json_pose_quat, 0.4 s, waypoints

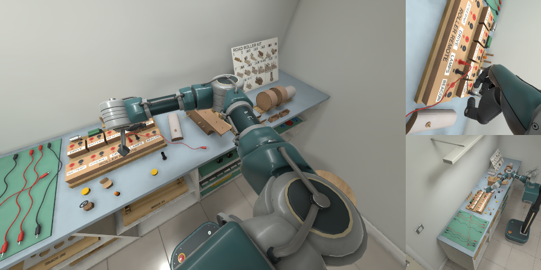R 595 -48 956, 34 -59 -74, 64 72 -28, 12, tips 17 28 107, 17 66 108, 7 43 74, -10 40 66, -22 39 60. Base. Head -36 52. Camera 115 -47 1397, 50 -36 -79, -58 -81 0
{"arm": {"position": [0.595, -0.048, 0.956], "rotation": [0.269, 0.285, 0.887, -0.245], "gripper": 0.012, "thumb": [0.017, 0.028, 0.107], "index": [0.017, 0.066, 0.108], "middle": [0.007, 0.043, 0.074], "ring": [-0.010, 0.040, 0.066], "little": [-0.022, 0.039, 0.060]}, "base": [0.000, 0.000, 0.000], "head": [-0.621, 0.900]}

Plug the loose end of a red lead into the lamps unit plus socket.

{"arm": {"position": [0.560, -0.102, 0.956], "rotation": [0.158, 0.103, 0.957, -0.222], "little": [-0.021, 0.039, 0.059]}, "head": [-0.622, 0.902]}
